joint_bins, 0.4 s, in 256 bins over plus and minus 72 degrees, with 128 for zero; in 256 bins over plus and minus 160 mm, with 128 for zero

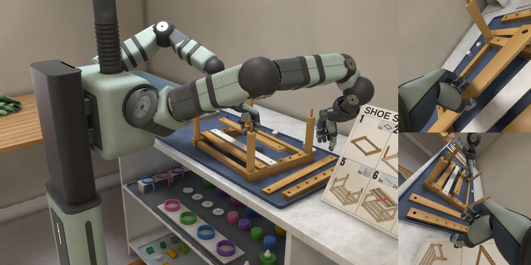R joints 148 59 21 70 56 -62 -136, 465 -451 176, 0 1 -100, 44 90 1, 41, tips 12 12 105, 18 66 106, 3 66 105, -11 67 102. L joints 121 -9 59 89 52 4 3, 513 -98 87, -4 -5 -100, -99 14 3, 25, tips 13 -20 104, 18 -58 105, 3 -58 105, -11 -57 103. Torso joints 676. Base. Camera -428 -1072 634, 55 75 -38, 80 -60 -2

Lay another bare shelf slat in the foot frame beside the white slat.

128 128 128 128 128 128 128 130 128 128 128 128 128 128 128 128 128 128 128 128 125 123 127 124 128 129 130 33 128 128 128 128 128 128 128 128 128 128 128 128 128 128 128 128
